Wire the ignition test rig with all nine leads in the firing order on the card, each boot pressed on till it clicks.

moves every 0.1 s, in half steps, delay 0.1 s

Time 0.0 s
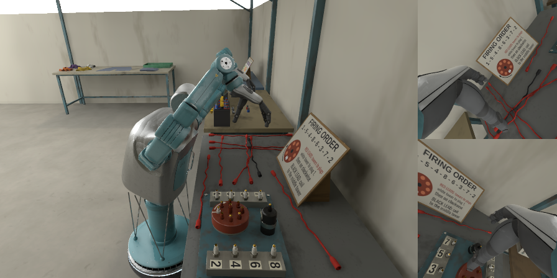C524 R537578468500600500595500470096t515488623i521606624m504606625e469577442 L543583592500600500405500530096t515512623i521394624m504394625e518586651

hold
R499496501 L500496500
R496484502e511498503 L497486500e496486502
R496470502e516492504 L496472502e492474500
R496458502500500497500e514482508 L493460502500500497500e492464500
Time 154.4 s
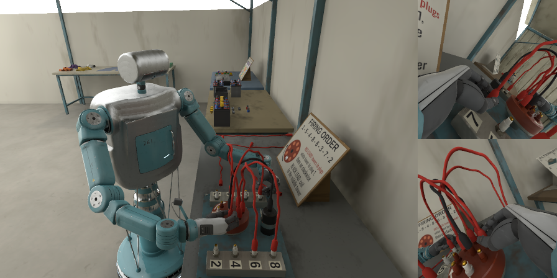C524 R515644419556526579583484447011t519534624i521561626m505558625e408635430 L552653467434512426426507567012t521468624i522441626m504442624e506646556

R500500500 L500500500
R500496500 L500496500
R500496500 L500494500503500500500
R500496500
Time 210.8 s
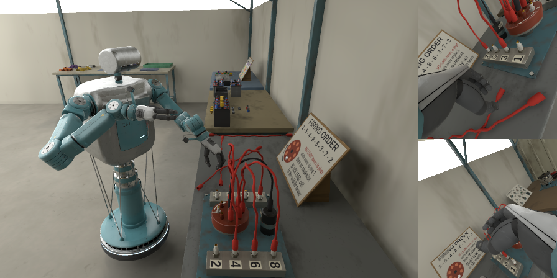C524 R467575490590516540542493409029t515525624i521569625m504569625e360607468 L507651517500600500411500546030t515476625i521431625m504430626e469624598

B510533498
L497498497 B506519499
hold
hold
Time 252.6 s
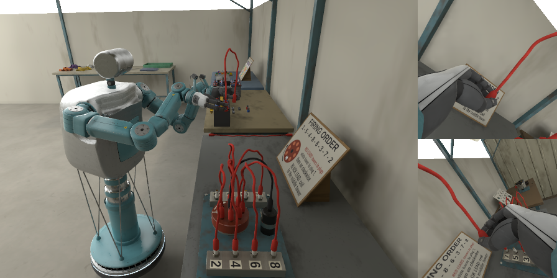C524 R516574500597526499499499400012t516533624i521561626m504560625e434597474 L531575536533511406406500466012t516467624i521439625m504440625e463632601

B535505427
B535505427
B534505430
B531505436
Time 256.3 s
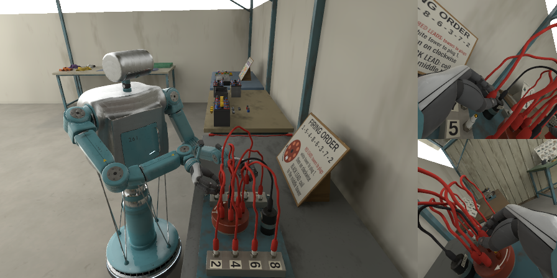C524 R508630440589529464463498407012t516533624i521561626m504560625e411626451 L536638468498511401401512503012t515467624i520439625m503440625e472654574

R500502500
R499512501497500500500 L500510500501500501500
R499524501 L500524500
R499536501497502500500 L500536500503502503500
R499542501497502500500 L500540500
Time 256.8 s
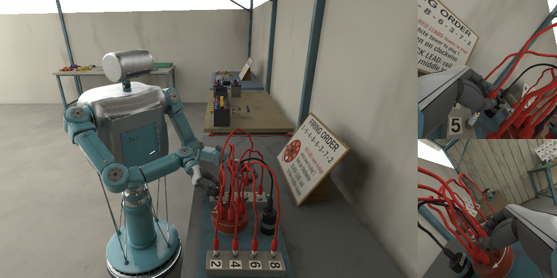C524 R507635440588529463462497407012t516533624i521561626m504560625e410628452 L536643468498512401401511504012t515467624i520439625m503440625e472654574

R499536501 L500534500
R500528500497500500500 L499526499
R500518500e496514513 L500518500501500499500
R500512500e496514513 L500514500
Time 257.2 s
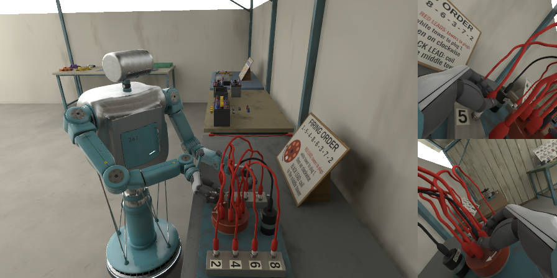C524 R507641440588528462462495408012t516533624i521561626m504560625e410631454 L536648468497513401401511504012t515467624i520439625m503440625e472654575

R500506500e496510507
R500504500
hold
Rt501517495i499488496m500494498
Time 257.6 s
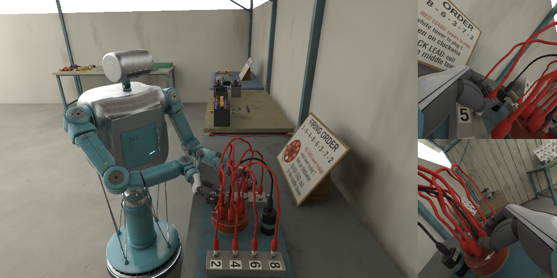C524 R507641440588528462462495408012t516533624i521561626m504560625e409632455 L536649468497513401401511504012t516467624i520439625m503441625e471655575

Rt502521492i499485494m500492496 Lt498477492i500514495m501511494
R500508500499500501500t502525490i499483493m500491496 L500508500500500497500t498476490i500515494m501512493
R500514500497500503500t502526490i499482493 L500516500t498475490
R500522500494500503500 L500524500500500494500
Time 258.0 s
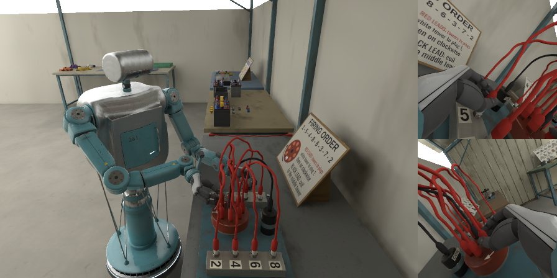C524 R507642440588528462462493408011t516534624i522561626m504560624e409633456 L536650468497512401401512504012t516467624i521439625m503442624e471655575

R501530499493500504500 L501530499501500493500
R503532500494500506500 L501534499503500494500
R503534500497500506500 L501536499504500496500
R503528500499500504500 L501532499
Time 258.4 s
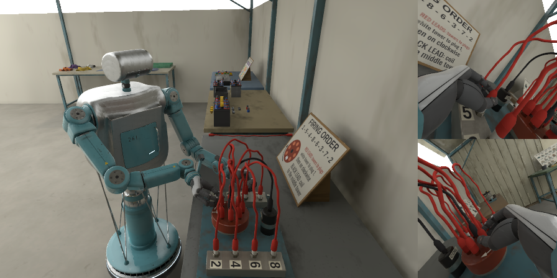C524 R507645440588527460462488408011t520535624i522562626m504559624e409633457 L536652468498511401402518504011t519467624i522439625m503442624e471655574

Rt499525489m500493497 Lt494476490i499516494
Lt499474490i498517494m501507498
hold
R501520499 L501524499
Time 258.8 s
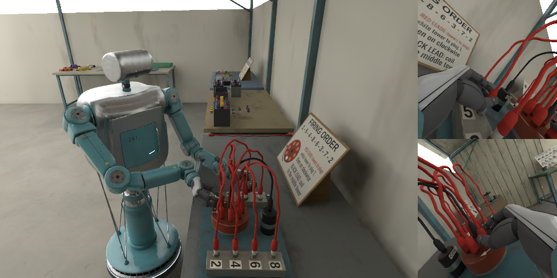C524 R507645440588526460462487408010t521536624i523563626m504560624e409633457 L535652468498511401402519504011t521466624i521438626m504441625e471655574

R501510499 L503512497
R501500499 L503500497
R501496499 L503494497
R501494499 L501492499
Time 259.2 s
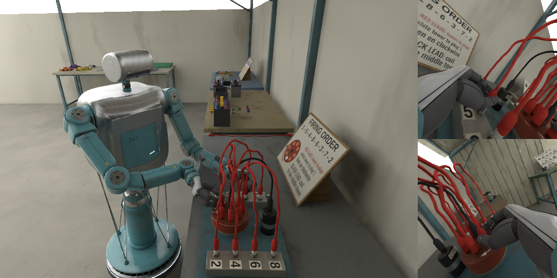C524 R507644440587528460462487408010t520536624i522563626m503560624e409633457 L535652468498513401402518504011t519466624i520438625m504441625e471655575

hold
R500496500t499518493i498484494m501495498
Rt499517494i498485495
Rt500520492i499483494
Rt501524490i499481493m501494497
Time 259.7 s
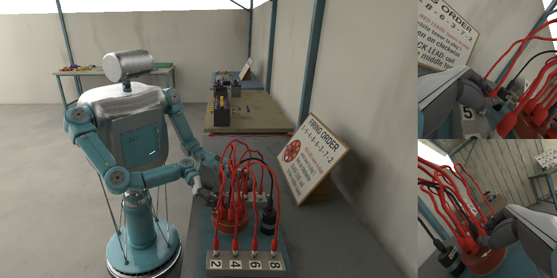C524 R507644440587529460462488408011t518535624i521563626m504560624e409633456 L535652468498514401402517504011t518466625i520438625m504441625e471655575

Rt502525489m501493497 L501504499
L501512499
L501516499
L501520499
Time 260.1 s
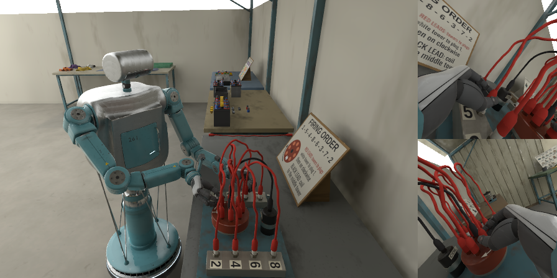C524 R507644440587528460462488408011t518535624i520563626m504559624e409633456 L535652468498512401402518504011t520466625i520438625m504441625e471655575

L501520499
hold
hold
Rt501514495i500489497m500496499 L501508499t499485495i500510497m500505498
Rt500501500i500499500m500499500 L500502500t500499500i500501500m500501500
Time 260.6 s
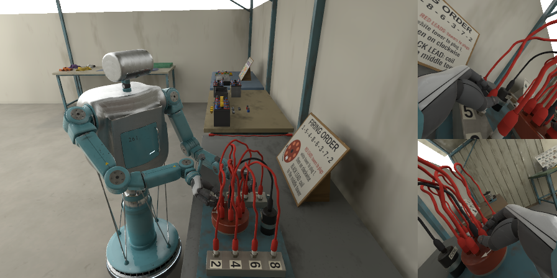C524 R507644440587528460462488408011t518535624i520563626m504559624e409633457 L536652468498512401402518504011t520466625i520438626m504441625e471655575

Rt500499500i500501500m500501500 L500500500t500501500i500499500m500499500
Rt500499500i500501500m500502500 L500500500t500501500i500499500m500498500
R493498502t500499499i500502499m500502499 L500498506t500501500i500498500m500498500
R485496505t500498500i500502500m500503500 L502496513t500502500i500498500m500497500
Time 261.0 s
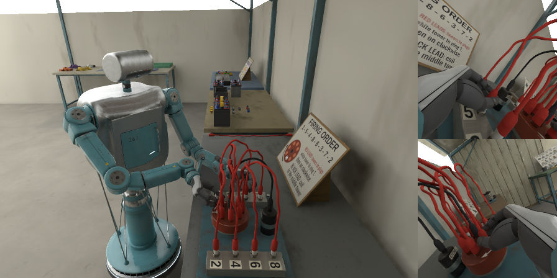C524 R507644440587528460462488408015t518533624i521565626m504562625e409633456 L536652468498513401402517504016t521469625i521436626m504439625e471655575

R475494509t499492500i500506499m500507500e485502486 L502492524t498508499i500493499m500493500
R469488512i500504500m500506501e483502483 L501486534t496507499i500495499m500493500
R469472512t498495500e484504488 L501472534t496504500i500498500
R476452511e486508498 L502456527t497501500
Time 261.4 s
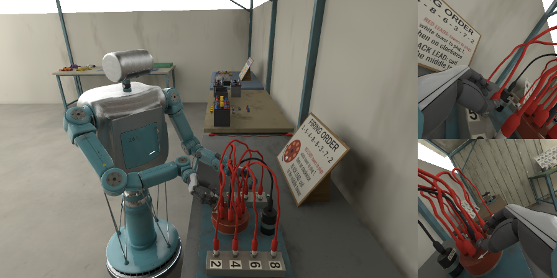C524 R502641442587528460462488408028t517526624i521570626m504568625e405634453 L536650474498513401402517504028t518475624i521431625m504432625e471655581

R486426506t499499500i500499499 L502432516t498500500
R493406502t499499500 L502410507e527488509
R499394499 L499398501e535486500
R501390499 L500396500e537484493
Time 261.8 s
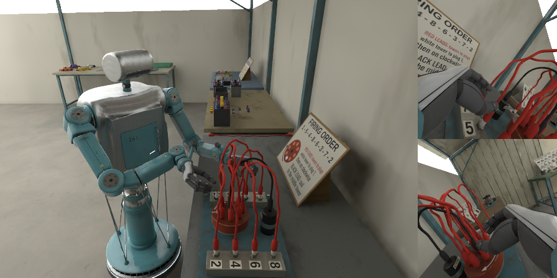C524 R499624444587528460462488408028t515525624i521569625m504568625e407631451 L536634477498513401402517504029t516475624i521431626m504431625e476653584

R501390501 L500394500e539480485
R501390501 L500392500e543476480
R501390501 L500394500e547472476
R500392500 L500394500e549468472
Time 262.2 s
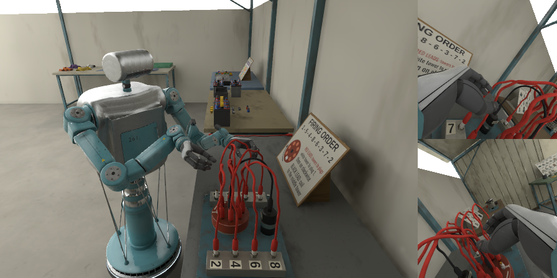C524 R499601444587528460462488408029t515525624i521569625m504568625e414621449 L536612477498513401402517504029t516475624i521431626m504431625e485648580

R500394500 L500394500e550462468
R500398500 L500394500e550456465
R500420500 L500396500e549452463
R500448500 L500402500e546452463
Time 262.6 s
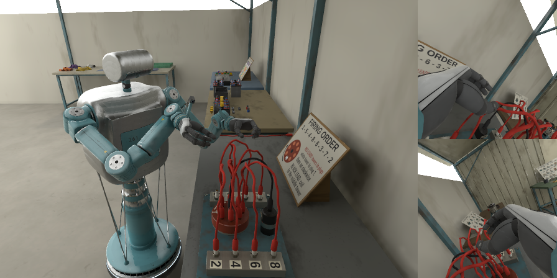C524 R499579444587528460462488408029t515525624i521569625m504568625e421609449 L536590477498513401402517504029t516475624i521431626m504431625e496639572

R500474500 L500424500e535460469
R500492500 L501450499e522472480
L501476499
L500492500
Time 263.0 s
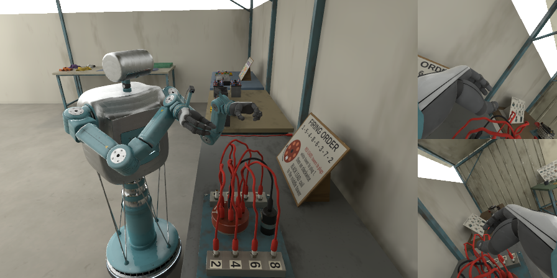C524 R499574444587528460462488408029t515525624i521569625m504568625e422607449 L536575477498513401402517504029t516475624i521431626m504431625e501632568

hold
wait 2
B499500501
B492500506
B480499515
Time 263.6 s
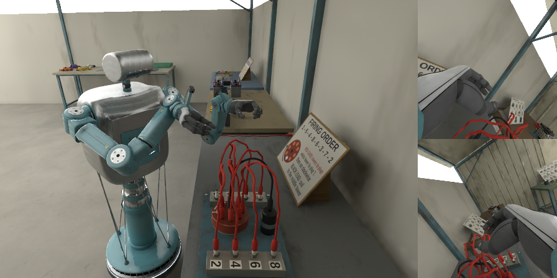C524 R499575444587528461463488408029t515525624i521569625m504568625e422607450 L536575477498513401402517504029t516475624i521431626m504431625e500632569

B466498525
B453498534
B445497541
B441497545
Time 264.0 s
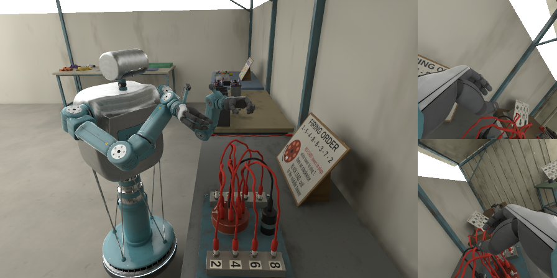C524 R495575464590528468470488405029t515525624i521569625m504568625e416607465 L529575500506513401402517496029t516475624i521431626m504431625e483632591

B440496545
B443496542
B451497537
B462498529
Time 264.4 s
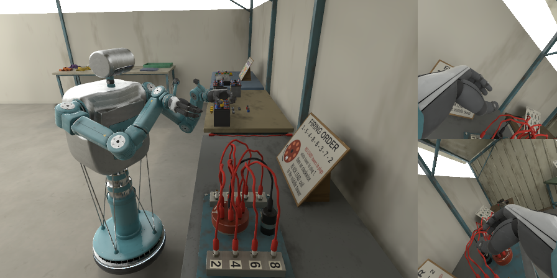C524 R485574494594528480483488402029t515525624i521569625m504568625e407607484 L513575534519513403403518483029t516475624i521431626m504431625e457632618

B474499520
B488500509
hold
hold
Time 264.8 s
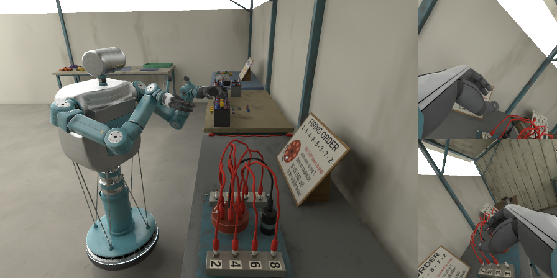C524 R480574505595528485488488402029t515525624i521569625m504568625e404607489 L506575547524513404404518478029t516475624i521431626m504431625e449632625

hold
hold
hold
hold
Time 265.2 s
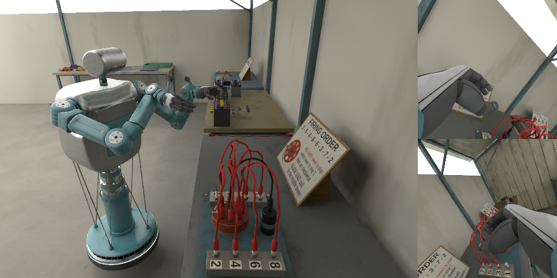C524 R480574504595528485488488402029t515525624i521569625m504568625e405607489 L507575546524513404404517478029t516475624i521431626m504431625e450632624

L502504527509508503500t500502500i500498500m500498500
L502506557517516505500
L502510579521520506500
L502516585524524506500
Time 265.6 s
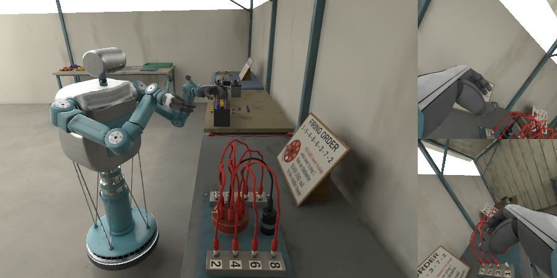C524 R480574505595528485488488401029t515525624i521569625m504568625e404607489 L507576554517521404402517486032t515477624i521430626m504430625e451628637

L502520588526526505500
L501522589527528504500
L502526588528528502500
L501528586528528502500
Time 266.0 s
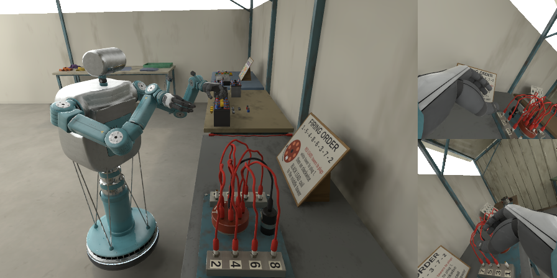C524 R480574505595528485488488401029t515525624i521569625m504568625e404607489 L507581572499540408401514508032t515477624i521430626m504429625e449619657

L501530583527528501500
L501532581527530498500
L501534578528530496500
L501536578527530495500
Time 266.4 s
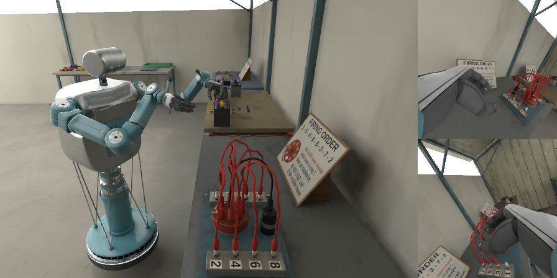C524 R480574505595528485488488401029t515525624i521569625m504568625e404607489 L506589590481557420405511530033t515477624i521430626m504429625e447613666

L501538575525530494500
L501540575525530494500
L501540572525528491500
L500542569524530489500
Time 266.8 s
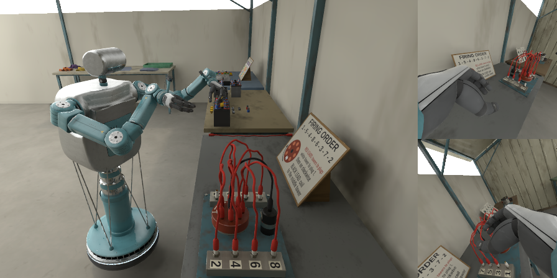C524 R480574504595528485488488401029t515525624i521569625m504568625e404607489 L506597607468571437415508551033t515477624i521430626m504429625e446608669

L500544566524530489500
L499546565522530488500
L499548562521530487500
L497548561519532485500
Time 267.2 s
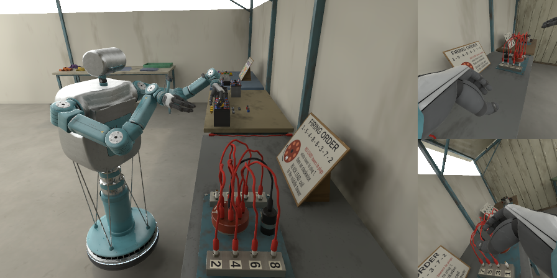C524 R480574504595528485488488401029t515525624i521569625m504568625e404607489 L506607622463582457428505569032t515477624i521430626m504429625e447605670

L497548558519532485500
L499550557518532484500
L499552554515530481500
L497552552515532481500
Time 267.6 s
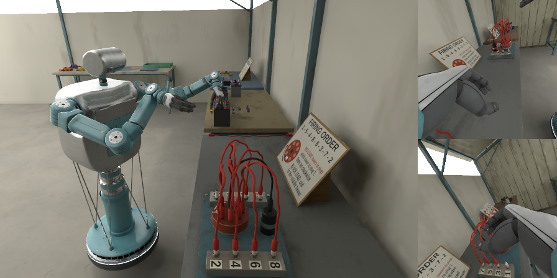C524 R480574504595528485488488401029t515525624i521569625m504568625e404607489 L506618635466591476446502584032t515477624i521430626m504429625e447604670

L497554550514532480500
L497554547511532480500
L496556543511532480500
L495556540509532479500
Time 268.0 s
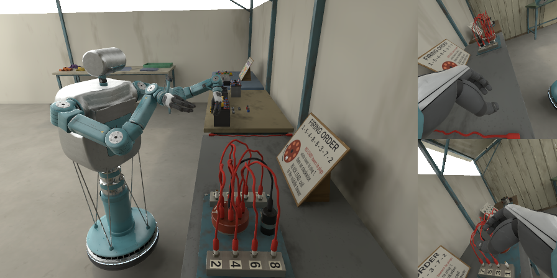C524 R480574505595528485488488401029t515525624i521569625m504568625e404607489 L505630646475596490468501595032t515477624i521430626m504429625e445605672

L497556535506532479500
L497556533504532479500
L496558527504532479500
L495558520502528480500
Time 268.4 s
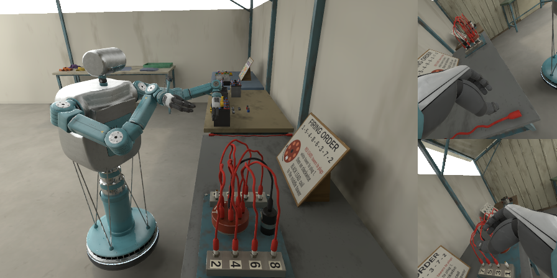C524 R480574504595528485488488401029t515525624i521569625m504568625e404607489 L505642653490599499490500600032t515477624i521430626m504429625e442607674

L497560511501520484500
L499560504500512492500
L500540500500506497500
L500514500501502499500
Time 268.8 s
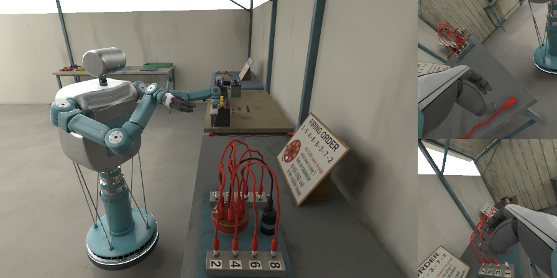C524 R480574505595528485488488401029t515525624i521569625m504568625e404607489 L505654655499600500504501600032t515477624i521430626m504429625e441611673

hold
hold
hold
hold
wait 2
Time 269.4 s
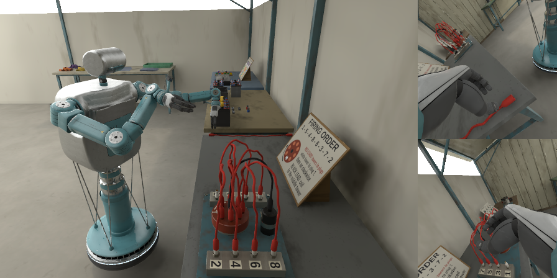C524 R480574505595528485488488401029t515525624i521569625m504568625e404607489 L505655656499600500504500600032t515477624i521430626m504429625e441611674

hold
L496514502
L489532503
L483550503
L484558502499502499500
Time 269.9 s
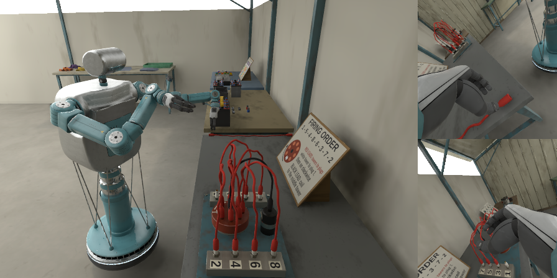C524 R480574505595528485488488401029t515525624i521569625m504568625e404607489 L503661656499600500504500600032t515477624i521430626m504429625e438613674

L490556502
L496546502
L500532500
L500520500
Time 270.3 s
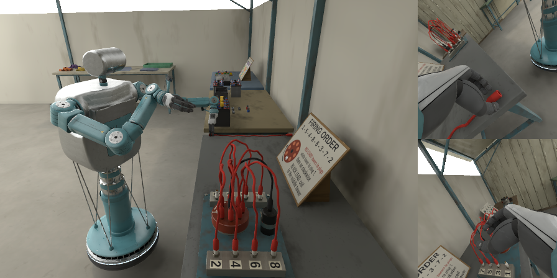C524 R480574505595528485488488401029t515525624i521569625m504568625e404607489 L501670656500600499505501600032t515477624i521430626m504429625e438617673

L500508500501500499500
hold
hold
Lt500497500i500503500m500503500
Lt500495500i500506500m500505500
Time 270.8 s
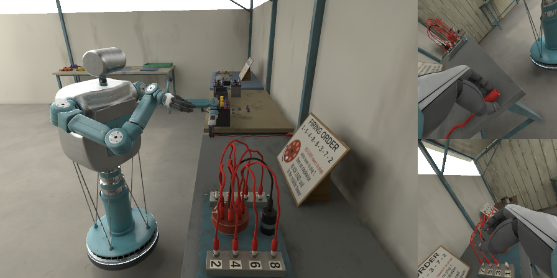C524 R480574504595528485488488401029t515525624i521569625m504568625e404607489 L502671656500600500505500600032t515477624i521430626m504429625e437618673

Lt500495500
Lt500496500i500507499m500505500
Lt500496500i500507499m500505500
Lt500496500i500506500m500505500
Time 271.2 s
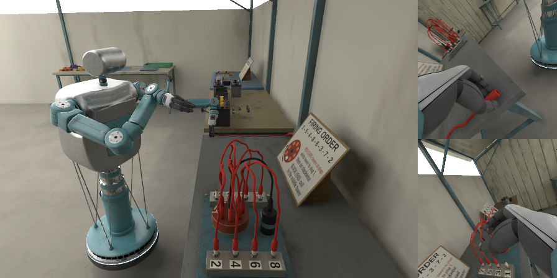C524 R480574504595528485488488401029t515525624i521569625m504568625e404607489 L502671656500600500505500600021t516472624i521436625m504436625e437618673

Lt500496500i500504500m500505500
Lt500501500i500499500m500505500
Lt500498500i500502500m500501500
Lt500490497i500507498m500502498
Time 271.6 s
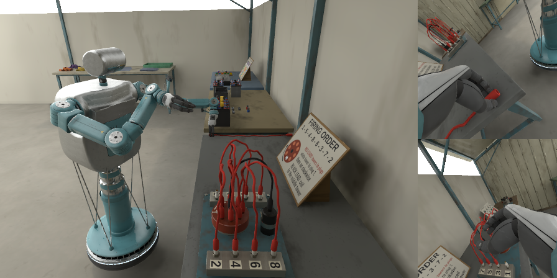C524 R480574504595528485488488401029t515525624i521569625m504568625e404607489 L502671656500600500505500600016t516471625i521439626m504440626e437618673

Lt501482494i500512496m501504497
Lt502478492i499514495m501506497
Lt502480493
Lm500507497
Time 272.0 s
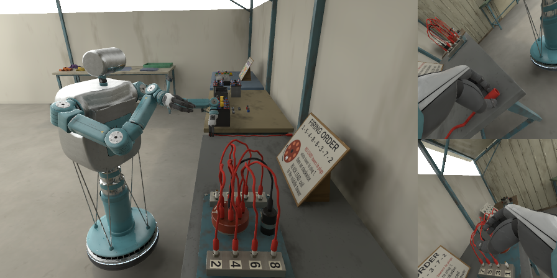C524 R480574504595528485488488401029t515525624i521569625m504568625e404607489 L501671656500600500505500600013t516468624i521440625m504440625e437618673

hold
hold
hold
hold
hold
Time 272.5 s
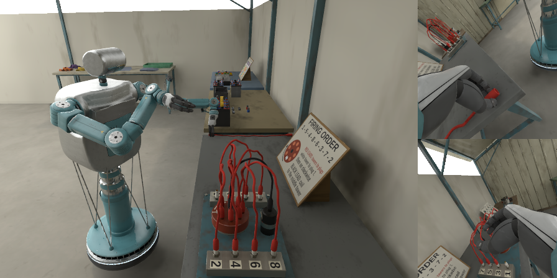C524 R480574504595528485488488401029t515525624i521569625m504568625e404607489 L501671656500600500505500600013t516468624i521440625m504440625e437618673

hold
L501498501
L500482500
L496462496500498500500
L480452481500492500500
L462452461500488500500
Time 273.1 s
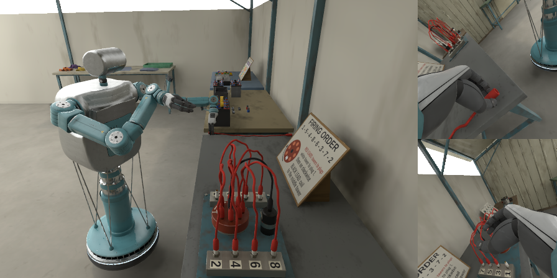C524 R481574504595528485488488401029t515525624i521569625m504568625e404607489 L500665655500600500502500600013t516468624i520440625m504440625e434616676

L447456442500482500500
L441464425499476501500
L441478414497472500500
L447492408497472500500
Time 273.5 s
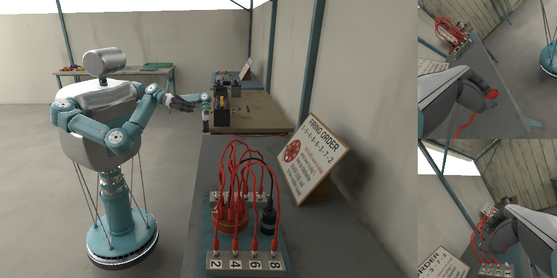C524 R480574504595528485488488401029t515525624i521569625m504568625e404607489 L488658640500600501486499599013t516468624i520440625m504440625e421618684

L455498402497470500500
L465500398499468501500
L474500393499468501500
L483498393499468499500
